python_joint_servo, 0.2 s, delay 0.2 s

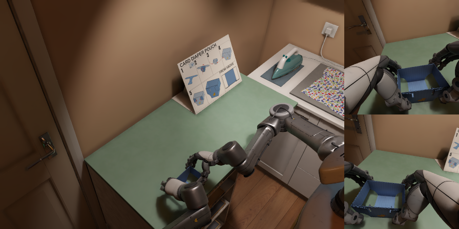R joints 61 40 -76 130 29 -87 124, 553 8 76, 2 40 -92, 97 -25 -8, 84, tips 10 1 134, 25 102 135, 7 102 135, -11 101 132. L joints 68 61 -91 138 24 -72 130, 547 108 75, 6 -39 -92, -96 -27 4, 85, tips 10 -1 134, 25 -101 136, 6 -102 135, -11 -102 131. Torso joints 679. Base. Camera 102 609 1190, 50 -50 -71, -71 -70 0
right.servo_j([1.068, 0.698, -1.321, 2.264, 0.500, -1.520, 2.157])
right.gripper.move(0.084)
right.move_thumb(0.010, 0.001, 0.134)
right.move_index(0.025, 0.102, 0.135)
right.move_middle(0.007, 0.102, 0.135)
right.move_ring(-0.011, 0.101, 0.132)
left.servo_j([1.182, 1.071, -1.580, 2.402, 0.415, -1.248, 2.276])
left.gripper.move(0.085)
left.move_thumb(0.010, -0.001, 0.134)
left.move_index(0.025, -0.101, 0.136)
left.move_middle(0.006, -0.102, 0.135)
left.move_ring(-0.011, -0.102, 0.131)
torso.move(0.679)
base.move(0.000, 0.000, 0.000)

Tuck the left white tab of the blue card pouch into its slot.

right.servo_j([1.113, 0.723, -1.268, 2.299, 0.583, -1.552, 2.148])
right.gripper.move(0.095)
right.move_thumb(0.009, -0.004, 0.134)
right.move_index(0.025, 0.106, 0.135)
right.move_middle(0.006, 0.106, 0.135)
right.move_ring(-0.011, 0.107, 0.132)
left.servo_j([1.237, 1.115, -1.540, 2.440, 0.507, -1.253, 2.252])
left.gripper.move(0.094)
left.move_thumb(0.009, 0.004, 0.134)
left.move_index(0.024, -0.107, 0.136)
left.move_middle(0.006, -0.107, 0.135)
left.move_ring(-0.011, -0.108, 0.131)
